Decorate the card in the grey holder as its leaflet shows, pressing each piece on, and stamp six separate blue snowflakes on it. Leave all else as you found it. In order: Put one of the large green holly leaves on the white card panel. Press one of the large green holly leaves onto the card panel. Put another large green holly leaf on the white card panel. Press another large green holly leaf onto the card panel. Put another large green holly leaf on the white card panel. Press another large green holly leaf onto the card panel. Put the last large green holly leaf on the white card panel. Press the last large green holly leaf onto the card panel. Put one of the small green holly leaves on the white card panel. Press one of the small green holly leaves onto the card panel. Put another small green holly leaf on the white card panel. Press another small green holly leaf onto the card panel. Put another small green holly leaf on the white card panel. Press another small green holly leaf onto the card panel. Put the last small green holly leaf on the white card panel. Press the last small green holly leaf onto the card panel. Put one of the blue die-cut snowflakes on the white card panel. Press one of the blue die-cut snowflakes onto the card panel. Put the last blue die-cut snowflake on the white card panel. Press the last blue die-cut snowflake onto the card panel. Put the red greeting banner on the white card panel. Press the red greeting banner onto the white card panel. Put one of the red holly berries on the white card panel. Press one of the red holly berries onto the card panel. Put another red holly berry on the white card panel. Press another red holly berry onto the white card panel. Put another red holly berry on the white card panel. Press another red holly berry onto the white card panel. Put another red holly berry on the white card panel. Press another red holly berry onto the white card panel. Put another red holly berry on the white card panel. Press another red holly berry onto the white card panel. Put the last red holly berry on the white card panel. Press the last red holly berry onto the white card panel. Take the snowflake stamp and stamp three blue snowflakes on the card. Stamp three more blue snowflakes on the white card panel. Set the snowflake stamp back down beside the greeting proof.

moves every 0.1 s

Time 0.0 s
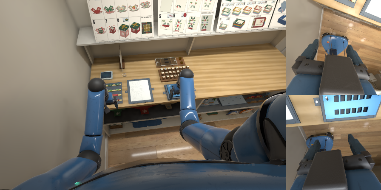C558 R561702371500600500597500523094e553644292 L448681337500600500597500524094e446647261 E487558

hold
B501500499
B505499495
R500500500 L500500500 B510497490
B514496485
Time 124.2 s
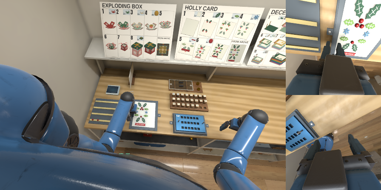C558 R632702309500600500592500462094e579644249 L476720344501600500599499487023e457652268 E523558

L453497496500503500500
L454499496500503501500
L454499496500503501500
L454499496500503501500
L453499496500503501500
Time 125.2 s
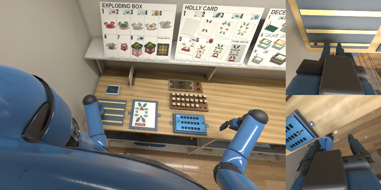C558 R632703309500600500592500462094e579644249 L425720338501600500597499476023e455652265 E523558

L473504498500502501500
L486502500
L496501500
hold
hold
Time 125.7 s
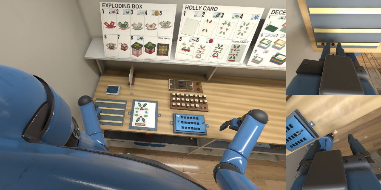C558 R632703309500600500592500462094e579644249 L420721338500600500597500474023e454652267 E523558

L500505500
L500511499
L500510500
L500506500
hold
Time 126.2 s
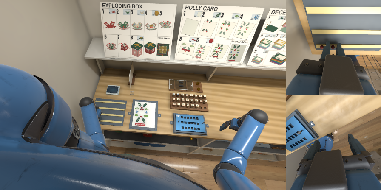C558 R632702309500600500592500462094e580644249 L420726338500600500597500474023e453652267 E523558

hold
L500500500500500500487
L500500500
hold
hold
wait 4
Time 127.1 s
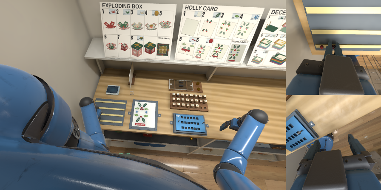C558 R632703309500600500592500462094e579644249 L420726338500600500597500474011e453652267 E523558

L500493500
L502488500
L513489501500501500500
L526492503500502500500
L538493505500503500500
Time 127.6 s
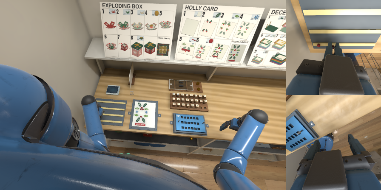C558 R632702309500600500592500462094e580644249 L426721339500600500596500473011e455652265 E523558

L547494506500503499500
L550496506500503499500
L550498506500503500500
L550499507500503500500
L550500507500503499500
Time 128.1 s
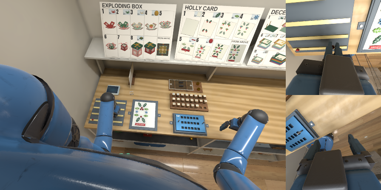C558 R632703309500600500592500462094e579644249 L453719343499600500594501467011e455652263 E523558

L551500507500503499500
L551501507500503499500
L550502507500503499500
L550503506500503499500
L551504507500503499500
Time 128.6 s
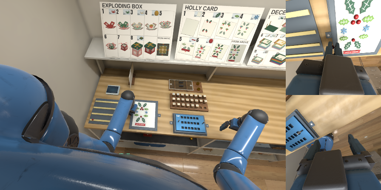C558 R632703309500600500592500462094e579644249 L481720346499600500592501462011e458652271 E523558

L549506507500503499500
L539507506500502499500
L528506504500502499500
L515503502
hold
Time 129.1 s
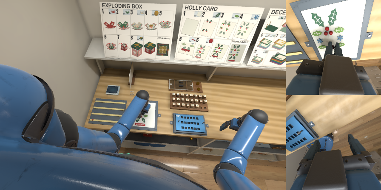C558 R632703309500600500592500462094e579644249 L499723349499600500591500458011e464650279 E523558

hold
hold
L500505500
L500510500
L500508500
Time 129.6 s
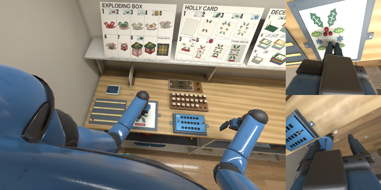C558 R632702309500600500592500462094e579644249 L500725349500600500591500458011e464650280 E523558

L500504500500500500505
hold
hold
hold
hold
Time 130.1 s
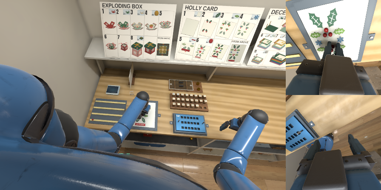C558 R632702309500600500592500462094e579644249 L500726349500600500591500458016e464650280 E523558

hold
L500496500
L499492500
L494495503
L489501504
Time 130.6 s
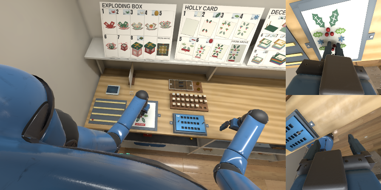C558 R632703309500600500592500462094e579644249 L498725350500600500591500458016e464650279 E523558

L492504503
L497506501
hold
L500503500
hold
hold
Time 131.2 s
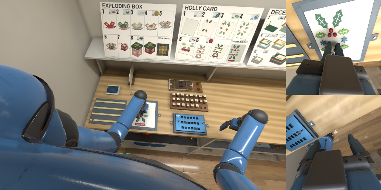C558 R632703309500600500592500462094e579644249 L496726351500600499591500458016e464650280 E523558

L500496500
L498489500500499500507
L488488499501496500500
L475492497501492500500
L463494495500490500500
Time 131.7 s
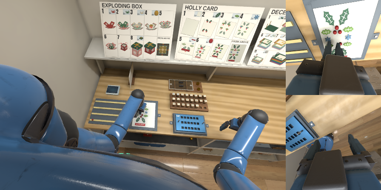C558 R632703309500600500592500462094e579644249 L491722350500600500593500464016e461651276 E523558

L455494494500489500500
L452495494500489500500
L451497494500490501500
L452498495500490501500
L452499494500490500500
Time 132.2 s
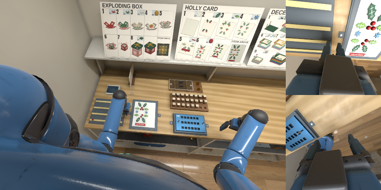C558 R632702309500600500592500462094e580644249 L465719346501600500599499484023e456652267 E523558

L452499494500490500500
L452499494500490501500
L451499495500490501500
L451500495499489501500
L452501495499489501500
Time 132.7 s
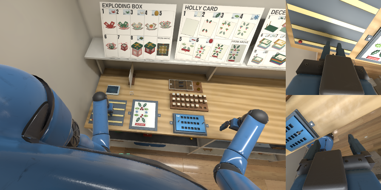C558 R632702309500600500592500462094e579644249 L438719343501600500600499504023e455652266 E523558

L452502495500490501500
L451503495500490501500
L453504495500490501500
L462504496500491501500
L472503497500493501500
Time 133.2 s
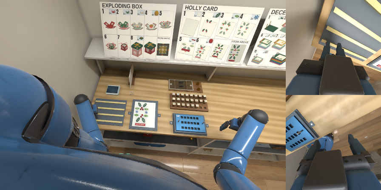C558 R632702309500600500592500462094e580644249 L413721340501600500597499523023e451651271 E523558

L485501498500496501500
hold
L500500500
hold
L500501500
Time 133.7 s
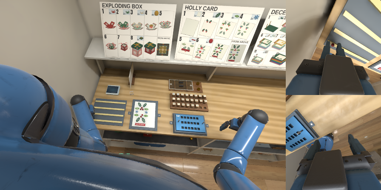C558 R632703309500600500592500462094e579644249 L409721339500600500597500526023e450651272 E523558

L500506500
L500511500
L500509500
L500506500
hold
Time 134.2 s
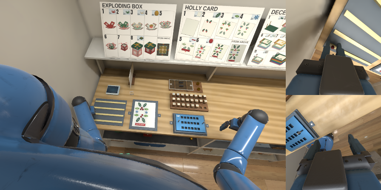C558 R632702309500600500592500462094e579644249 L409725339500600500597500526023e450651272 E523558

hold
L500500500500500500487
hold
hold
hold
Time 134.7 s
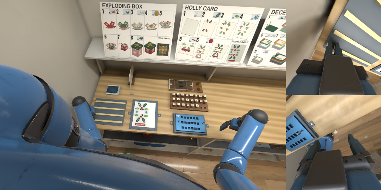C558 R632702309500600500592500462094e579644249 L409726339500600500597500526011e450651272 E523558

hold
hold
L500493500
L502487500500499500500
L513489501500495500500
L527492502500491500500
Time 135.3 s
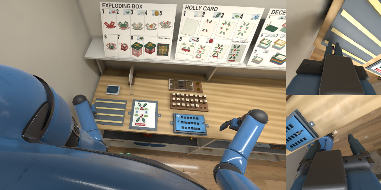C558 R632702309500600500592500462094e580644249 L414721340500600500595500531011e451651271 E523558

L541493504500489500500
L550494505500488500500
L553496505500488500500
L552498506500488499500
L552499506500488499500
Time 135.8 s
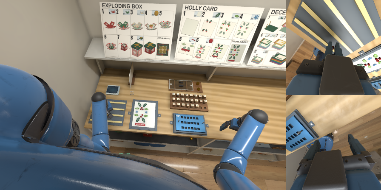C558 R632703309500600500592500462094e579644249 L441719343499600500585501552011e455652265 E523558

L553500506500488499500
L553501506500489499500
L553501506500489499500
L553501506500488499500
L553503506500488499500
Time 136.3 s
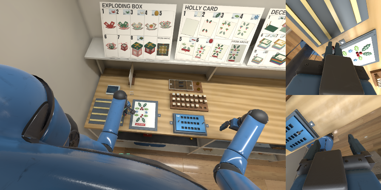C558 R632703309500600500592500462094e579644249 L470720346499600500572501570011e456652268 E523558

L553505506500488499500
L551507506501489499500
L541507506501490499500
L529506504500492499500
L516503502500495499500
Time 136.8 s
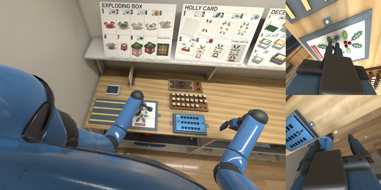C558 R632703309500600500592500462094e579644249 L492723349500600500558500582011e461651276 E523558

hold
hold
hold
hold
L500505500
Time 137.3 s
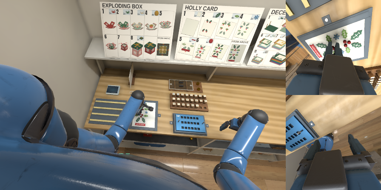C558 R632702309500600500592500462094e579644249 L493723349500600500557499582011e462651277 E523558

L500509500
L500507500
L500504500500500500506
hold
hold
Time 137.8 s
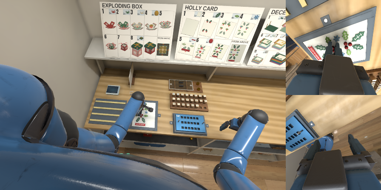C558 R632703309500600500592500462094e579644249 L493726349500600500557500582017e462651277 E523558

hold
hold
hold
L500496500
L499493499
L496495494
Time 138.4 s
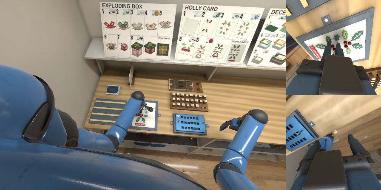C558 R632703309500600500592500462094e579644249 L493725349500600500557499582017e462651277 E523558

L493500490
L495504493
L498506498
hold
L500503500
hold
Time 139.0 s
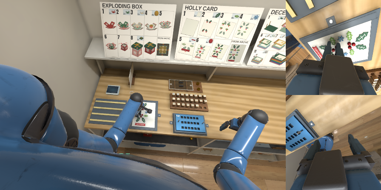C558 R632703309500600500592500462094e579644249 L491726347501600500557499582017e460651274 E523558

hold
L500496500
L499489501500501501531
L498488509501507502500
L495491519502514503500
L492492528502516503500
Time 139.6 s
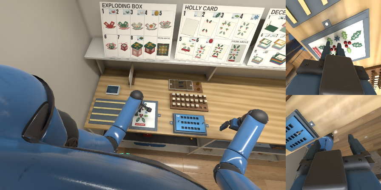C558 R632702309500600500592500462094e579644249 L490722350498600502566500575030e461651276 E523558

L491493534502516503500
L490495536503516503500
L490497536504516502500
L491498536504516502500
L491498536504517502500
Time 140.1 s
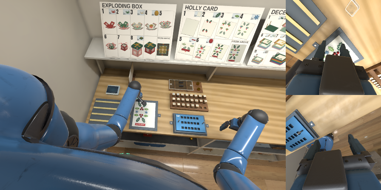C558 R632703309500600500592500462094e579644249 L485719370495600509586500551048e464647289 E523558

L490498536504517502500
L490499536504516502500
L490502536504516502500
L491503534504515501500
L492503528504514500500
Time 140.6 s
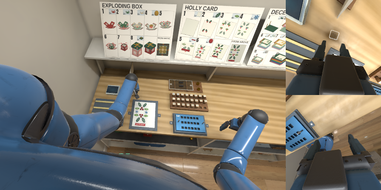C558 R632703309500600500592500462094e579644249 L479720390496598517598500522048e465641305 E523558

L494503519503511500500
L497502509502506501500
L500500503
hold
hold
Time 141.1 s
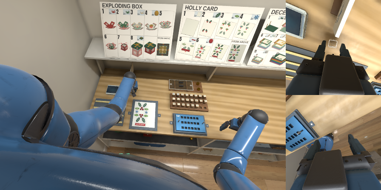C558 R632703309500600500592500462094e579644249 L477721396497598520599501511048e465639309 E523558

L499510499500499499500
L499519499500498499500
L499515500
L500507500
L500503499
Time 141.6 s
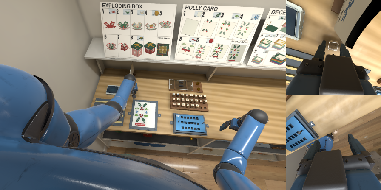C558 R632703309500600500592500462094e579644249 L477727395498598520599500513048e465637311 E523558

hold
hold
L500500500500500500460
L500500500500500500460
L500500500500500500460
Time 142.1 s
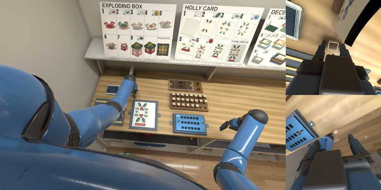C558 R632703309500600500592500462094e579644249 L477728395498598520599500513048e465637312 E523558

hold
L500499500500500500460
L500499500500500500469
hold
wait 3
L500490499
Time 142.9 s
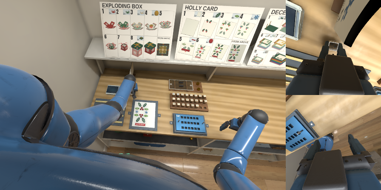C558 R632703309500600500592500462094e579644249 L477728395498598520599500513030e465637312 E523558

L498481500
L488481501500502500500
L477484503500505500500
L467488504500506500500
L460490506500506500500
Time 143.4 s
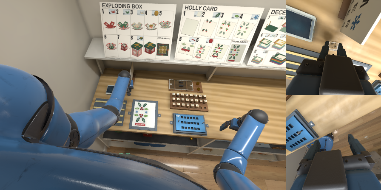C558 R632703309500600500592500462094e579644249 L468719397499598521600500507030e460640308 E523558

L457493507500506500500
L457496507500506500500
L458501506500506501500
L459504506500505501500
L467507504500505500500
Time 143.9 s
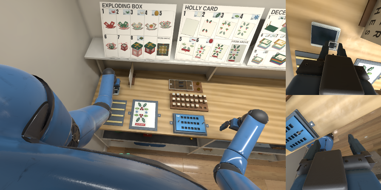C558 R632703309500600500592500462094e579644249 L444718400501598520600500495030e451637312 E523558

L476508503500504500500
L487505501
hold
L501500500
hold
